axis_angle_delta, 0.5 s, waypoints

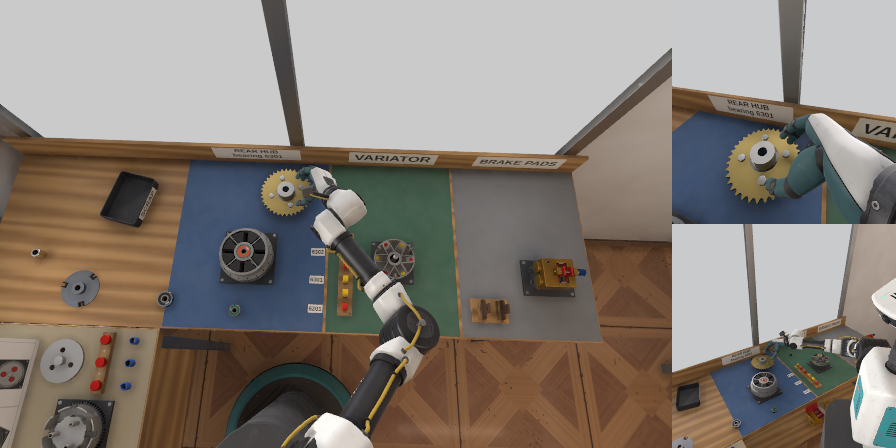R 492 -573 80, 46 42 -78, 68 -73 0, 63, tips 15 8 124, 24 86 126, 6 86 125, -10 40 66, -21 39 60. Base. Camera 112 -332 1074, 23 -23 -95, -70 -72 1

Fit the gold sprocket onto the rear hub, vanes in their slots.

position: 3.7 1.9 -2.5; rotation: 0.84 -0.48 0.24 0.1; gripper: 5.3; thumb: 0.0 0.5 0.0; index: 0.0 -0.4 0.0; middle: 0.0 -0.5 0.0; ring: 0.0 0.0 0.0; little: 0.1 -0.1 -0.1
base: 0.0 0.0 0.0
